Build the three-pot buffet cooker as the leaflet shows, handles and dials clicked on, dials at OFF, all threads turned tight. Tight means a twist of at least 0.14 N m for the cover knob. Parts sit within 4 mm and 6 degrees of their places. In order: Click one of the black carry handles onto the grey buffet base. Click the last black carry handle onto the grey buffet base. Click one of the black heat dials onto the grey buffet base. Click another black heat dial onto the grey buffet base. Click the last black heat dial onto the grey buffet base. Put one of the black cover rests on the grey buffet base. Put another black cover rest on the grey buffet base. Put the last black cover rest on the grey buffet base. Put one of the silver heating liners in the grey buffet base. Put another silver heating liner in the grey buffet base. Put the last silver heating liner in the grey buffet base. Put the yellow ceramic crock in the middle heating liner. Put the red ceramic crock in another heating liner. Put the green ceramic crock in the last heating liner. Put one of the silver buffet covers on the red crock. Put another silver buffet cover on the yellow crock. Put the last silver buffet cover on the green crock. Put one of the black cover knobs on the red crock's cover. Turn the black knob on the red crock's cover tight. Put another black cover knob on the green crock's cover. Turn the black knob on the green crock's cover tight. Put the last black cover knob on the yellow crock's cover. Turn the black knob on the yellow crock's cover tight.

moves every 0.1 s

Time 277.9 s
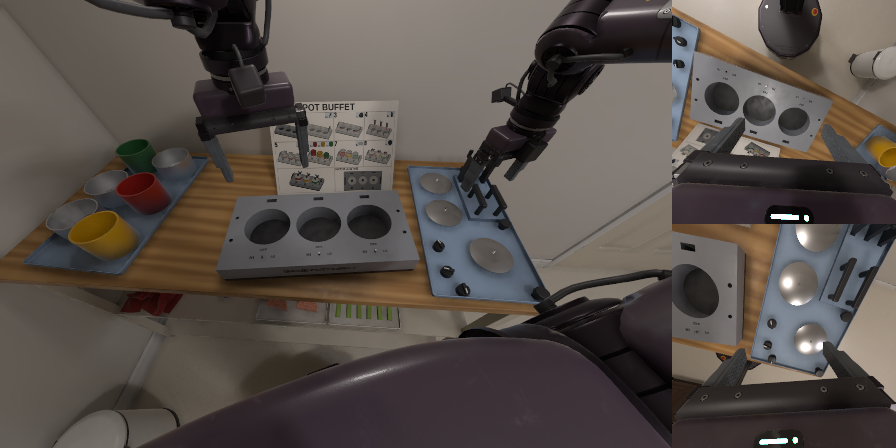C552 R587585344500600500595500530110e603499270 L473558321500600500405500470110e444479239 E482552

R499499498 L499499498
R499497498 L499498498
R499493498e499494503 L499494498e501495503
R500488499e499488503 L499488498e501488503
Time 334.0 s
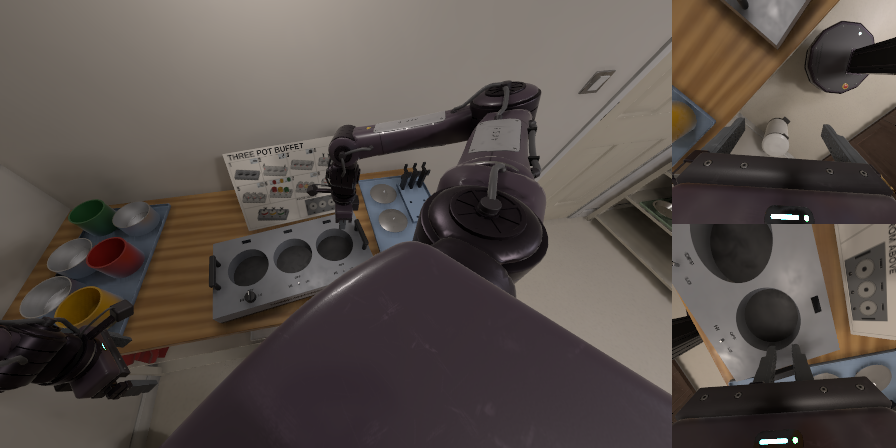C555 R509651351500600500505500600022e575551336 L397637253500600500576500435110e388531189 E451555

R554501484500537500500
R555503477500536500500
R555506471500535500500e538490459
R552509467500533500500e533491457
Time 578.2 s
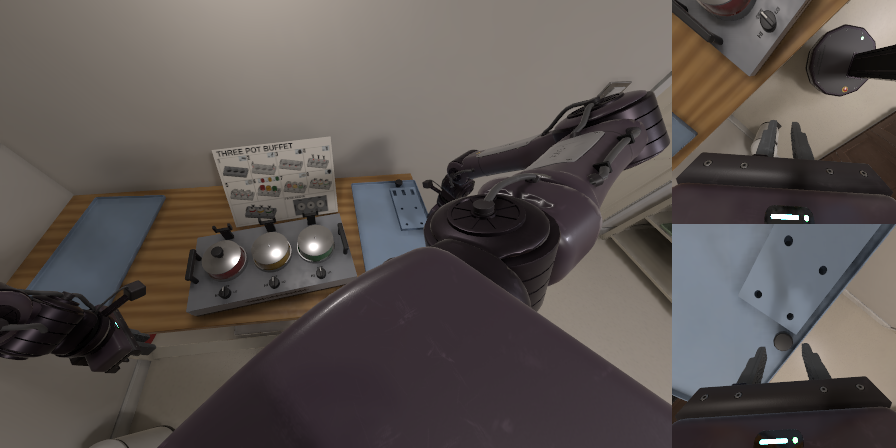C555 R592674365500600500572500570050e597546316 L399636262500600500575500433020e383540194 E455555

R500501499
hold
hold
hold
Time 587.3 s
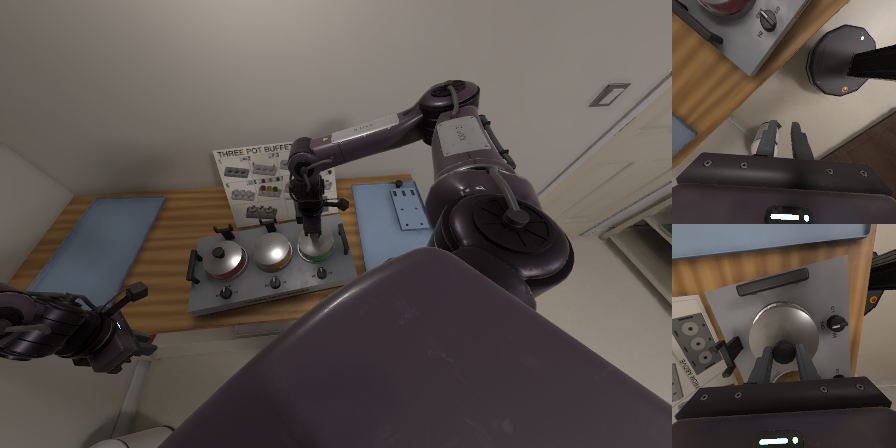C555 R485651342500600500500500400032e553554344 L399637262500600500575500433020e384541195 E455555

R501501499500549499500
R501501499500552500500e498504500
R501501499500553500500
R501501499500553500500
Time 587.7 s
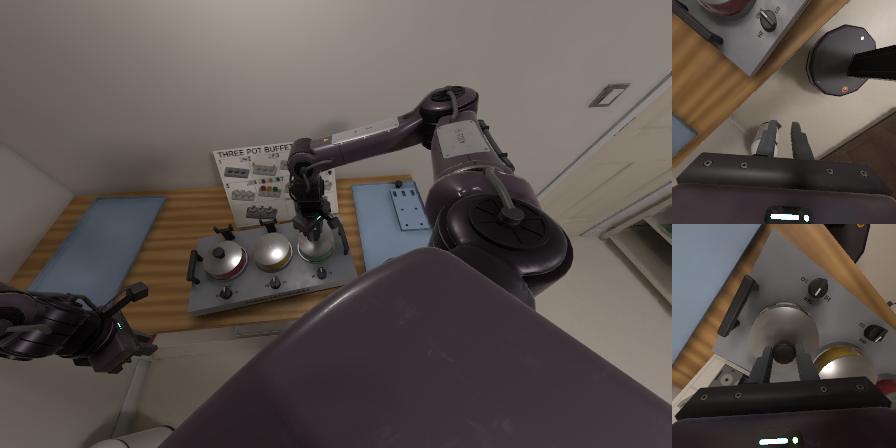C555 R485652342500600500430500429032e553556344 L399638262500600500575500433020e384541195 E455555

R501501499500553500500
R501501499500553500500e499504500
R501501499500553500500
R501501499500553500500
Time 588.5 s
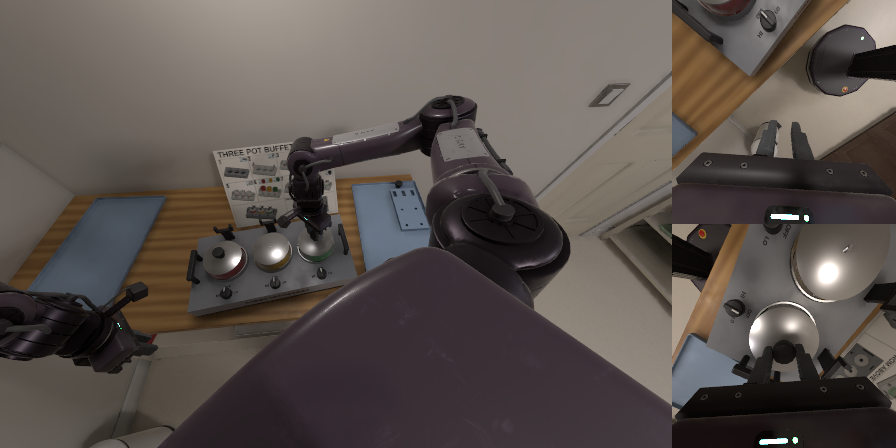C555 R485652342500600500434500575032e554560343 L399638262500600500575500433020e384541195 E455555

R500501499501553500500
R500501500500553500500e499503500
R500501500500553500500
R500501500501553500500e498498501
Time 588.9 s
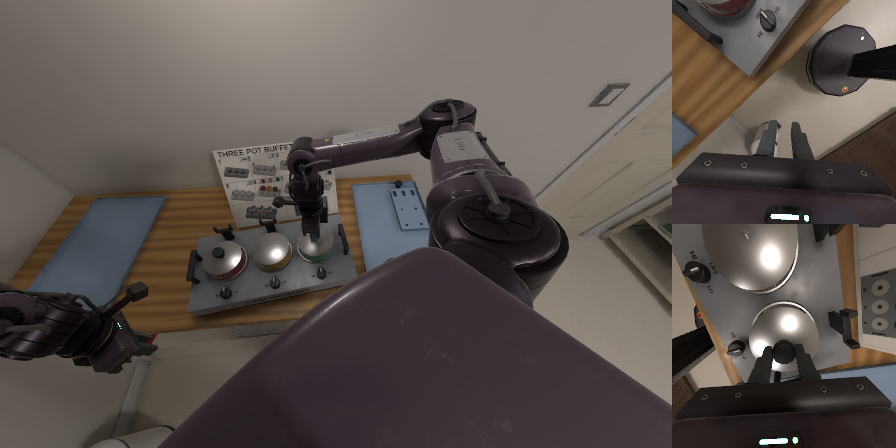C555 R484652342500600500510500599032e554561343 L399638262500600500575500433020e384541195 E455555

R500501500501553500500
R500501500500552500500e497499501
R500501500501549500500
R500501500501538500500
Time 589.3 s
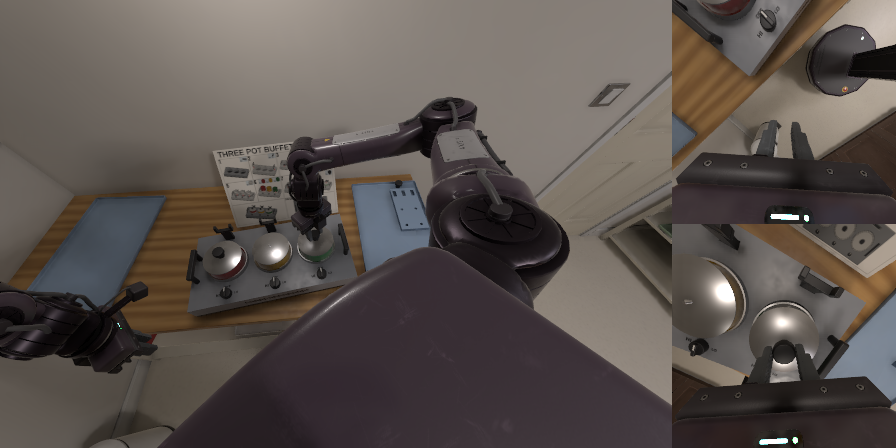C555 R484652342500600500578500563032e554560343 L399638262500600500575500433020e384541195 E455555

R500501500500525500511
R500501500500513500500
R500501499501504500500
hold
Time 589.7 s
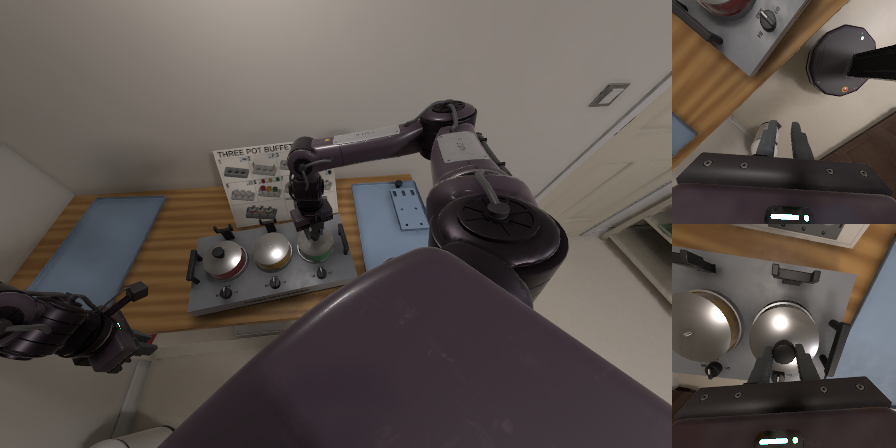C555 R484652342500600500591500542034e554561343 L399637262500600500575500433020e384541195 E455555

hold
hold
hold
hold
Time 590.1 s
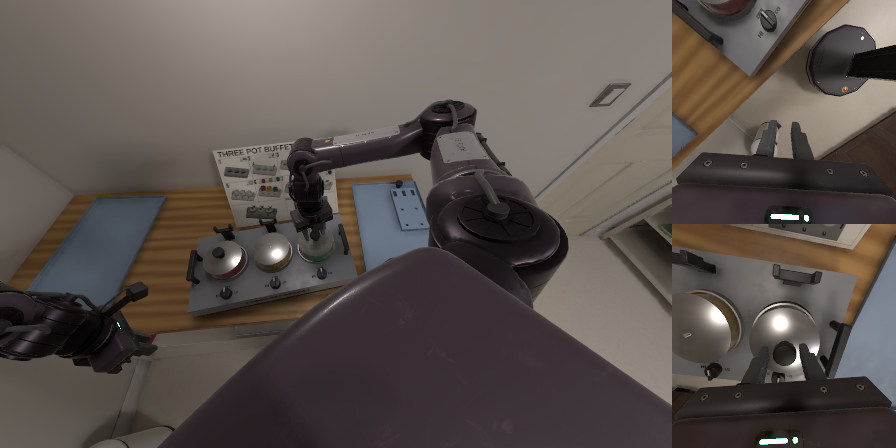C555 R485652341500600500591500542043e555561342 L399638262500600500575500433020e384541194 E455555

R501499499
hold
R501499500
hold
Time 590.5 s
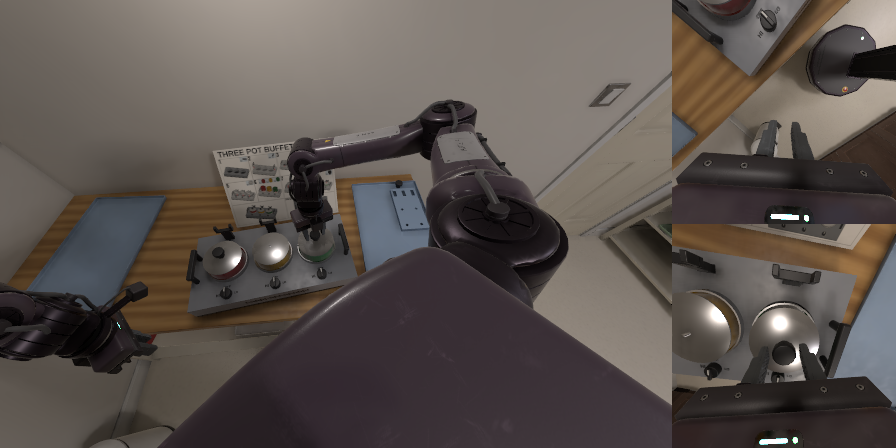C555 R485652342500600500591500542043e555561342 L399637262500600500575500433020e384541195 E455555

hold
hold
R501500498500487500500
R501500499500471500500
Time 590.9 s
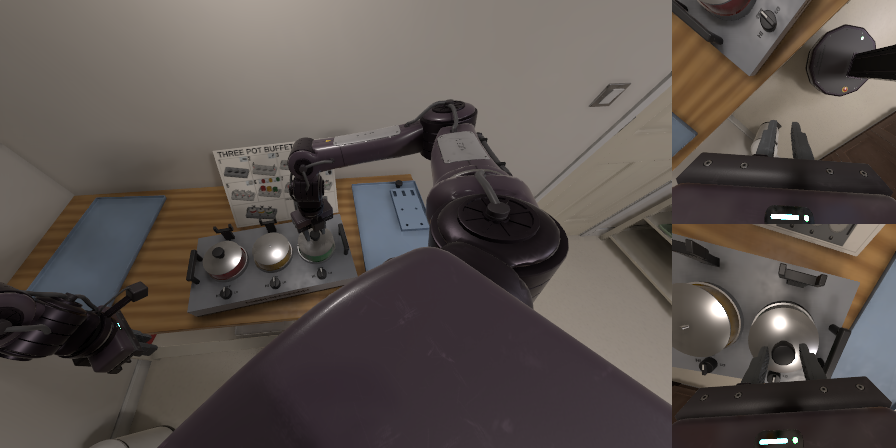C555 R485652342500600500583500555043e555561342 L399637262500600500575500433020e384541195 E455555

R501499499500460500500
R501499499500452500500
R500499499500448500500e495495502
R500499499500448500500
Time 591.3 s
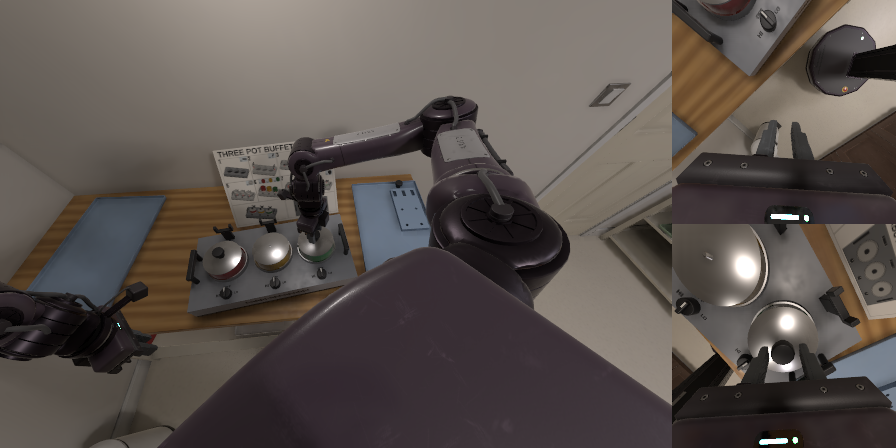C555 R485652342500600500524500597043e555559343 L399637262500600500575500433020e384541195 E455555

R500499499500448500500
R501500498500448500500
R501500499500448500500
R501500499500448500500e495493502
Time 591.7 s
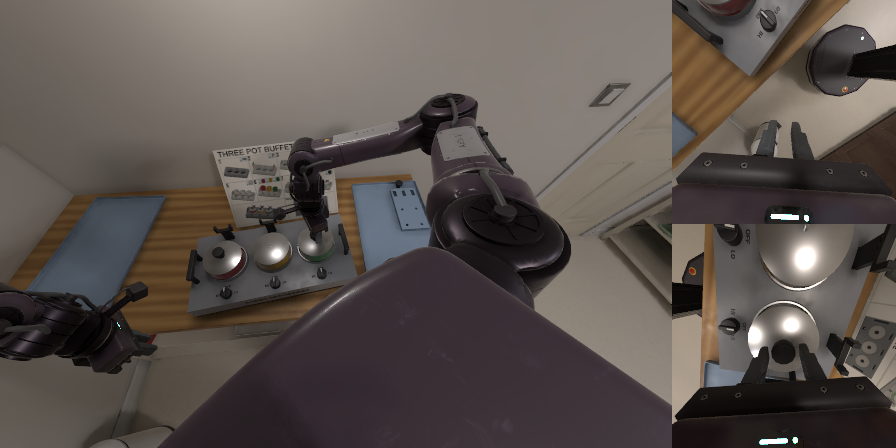C555 R485652342500600500447500585043e554558343 L399637262500600500575500433020e384541195 E455555

R500499499500448500500
R500499499500448500500
R501500499500448500500
R500499499500448501500
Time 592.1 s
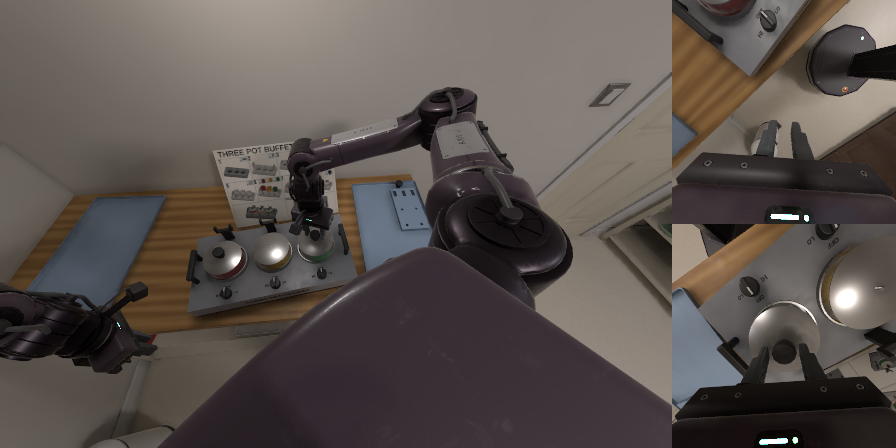C555 R485652342501600500402501520043e553556343 L399637262500600500575500433020e384541195 E455555

R500499499500448501500
R501500499500448500500e495493502
R501500498500448500500
R500499499500448500500
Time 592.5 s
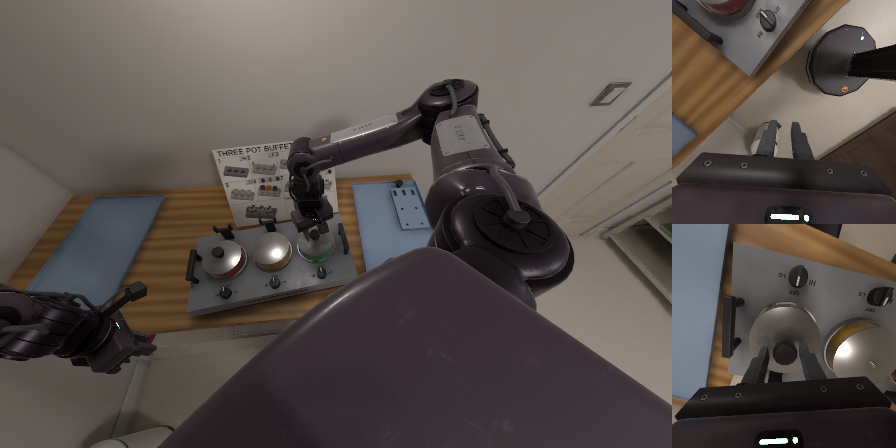C555 R485652342500600500418500443043e552553344 L399637262500600500575500433020e384540194 E455555

R500499499500448500500
R500499499500448501500
R501500498500448501500
R501500499500448500500e494494501
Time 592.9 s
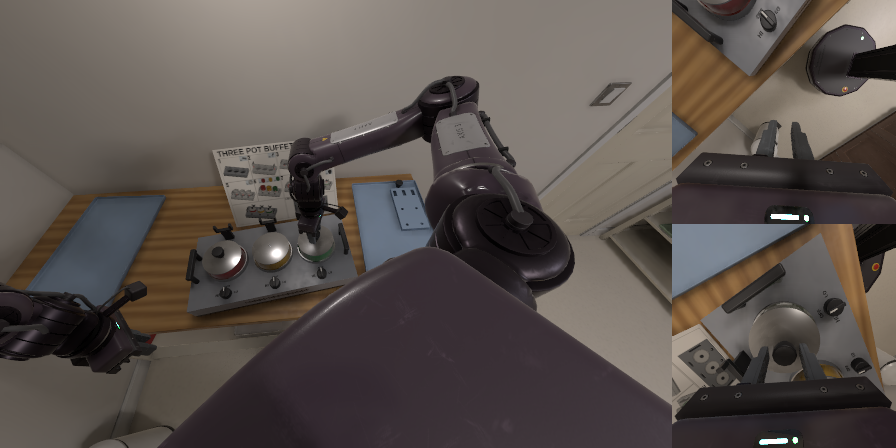C555 R485652342500600500485500401043e552552344 L399637262500600500575500433020e384541194 E455555

R501499499500448500500
R500499499500448500500
R501500499500449500500
R500499499500452500500e495492502
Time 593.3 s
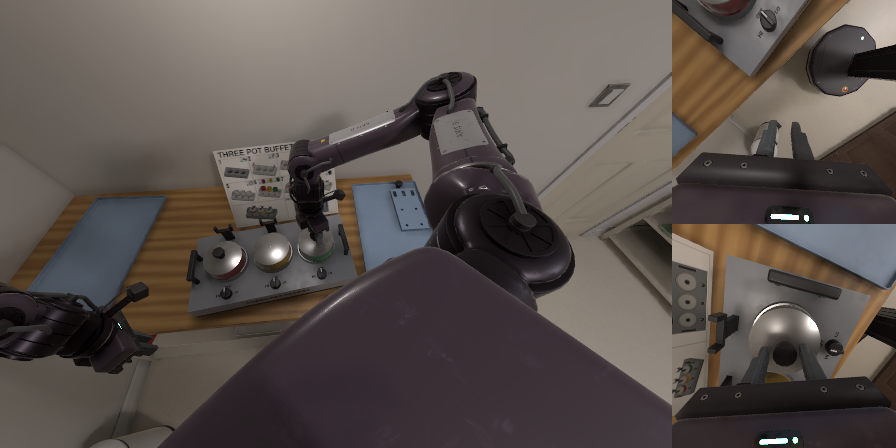C555 R485653342500600500560500420043e551550344 L399638262500600500575500433020e384541195 E455555

R501499499500463500500
R501499499500476500460
R501499499500488500460
R500499499500496500460
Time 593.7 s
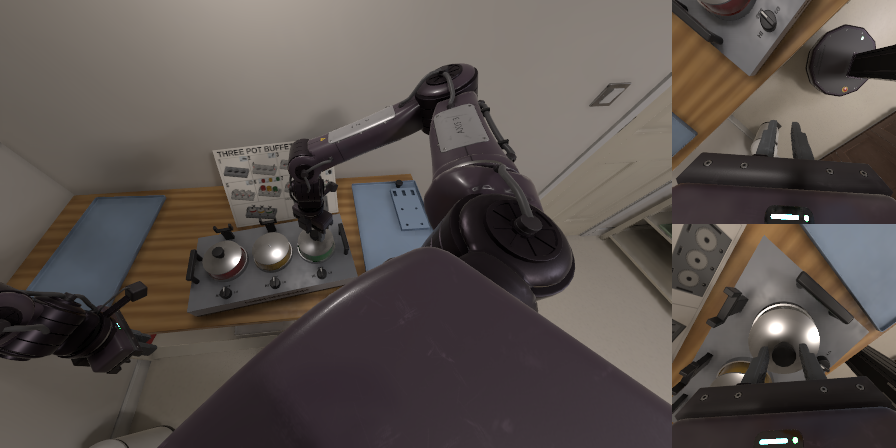C555 R485652342500600500582500443041e550548344 L399637262500600500575500433020e384541194 E455555

hold
R501500499500501500466
hold
R501500499500502500500
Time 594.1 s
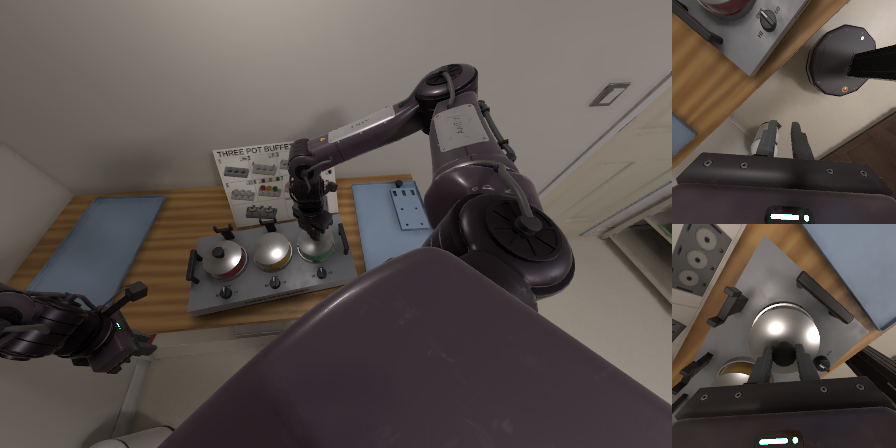C555 R485652342500600500582500442032e550548345 L399637262500600500575500433020e384541195 E455555

R501500499500514500500
R501500499500529500500
R500501499500542500500
R500502499500550500500
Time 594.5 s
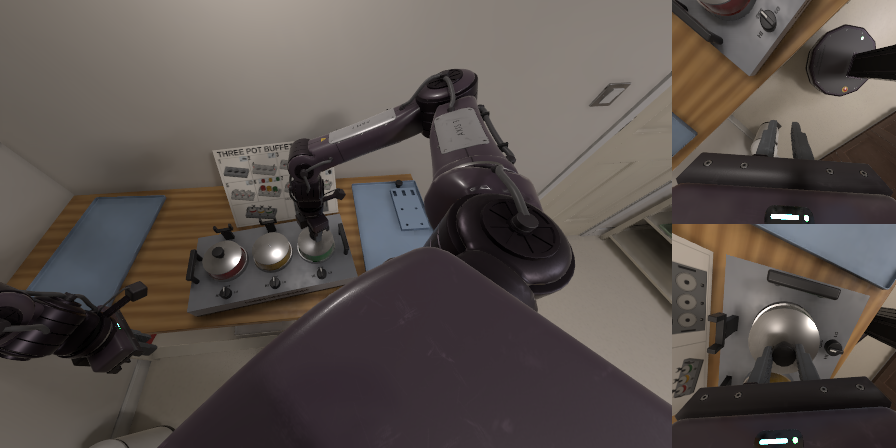C555 R485652342500600500544500410032e551550344 L399637262500600500575500433020e384541195 E455555

R500502499500554500500
R500502500500555500500e499505500
R500502500500554500500
R500502500501554500500
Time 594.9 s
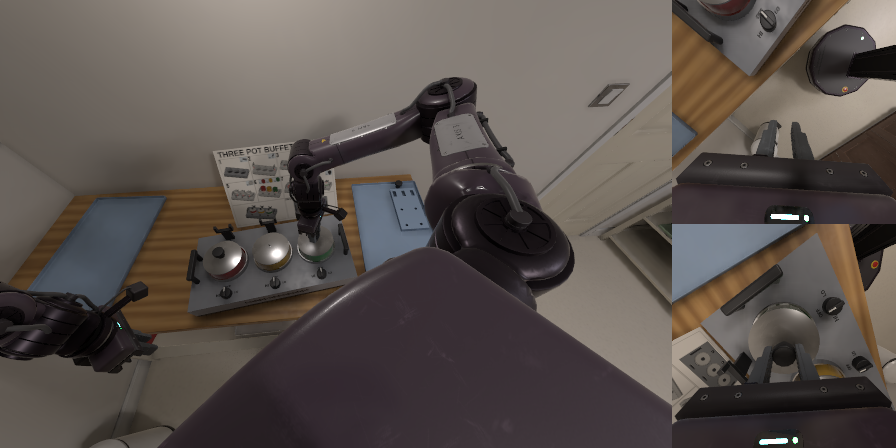C555 R485653342500600500462500407032e551552345 L399638262500600500575500433020e384541195 E455555

R500502500501555500500
R500502501500555500500e498505500
R501502501501554500500
R501502501501554500500
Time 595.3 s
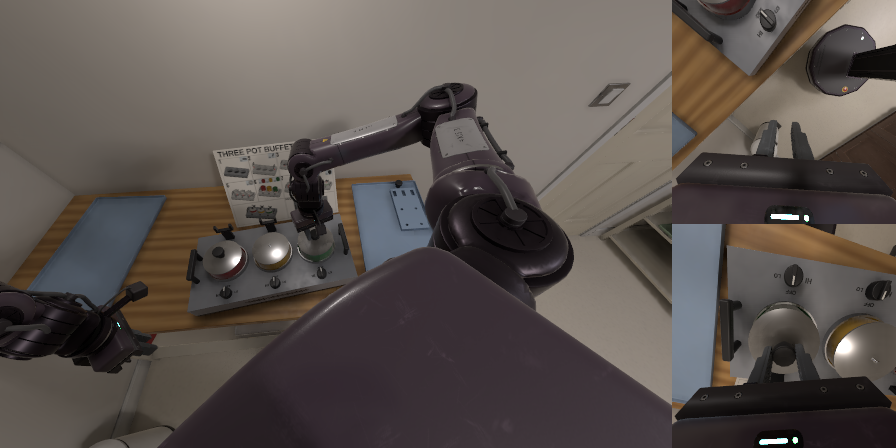C555 R485652342500600500406500466032e553554344 L399637262500600500575500433020e384541195 E455555

R501502500500555500500
R501502500500555500500e498504500
R502502500500554500500
R502502500500554500500
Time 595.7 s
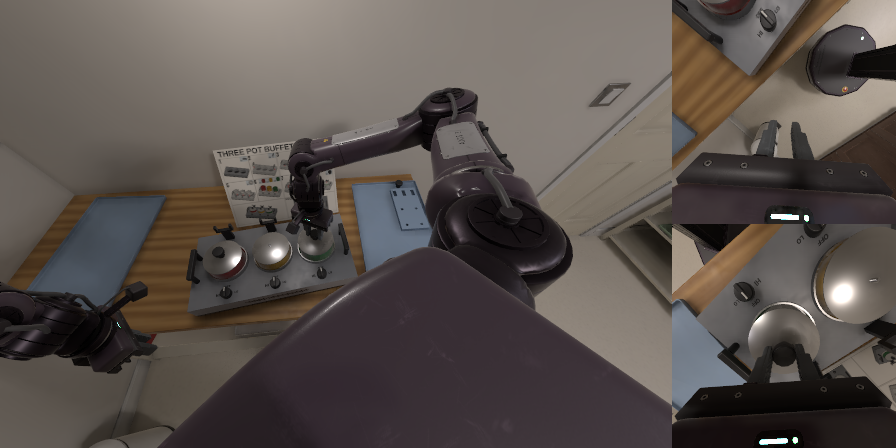C555 R485652342500600500412500548032e554556344 L399637262500600500575500433020e384541195 E455555

R502502500500555499500
R502502499500551499500
R502502499500531500500
R503502499500511500500
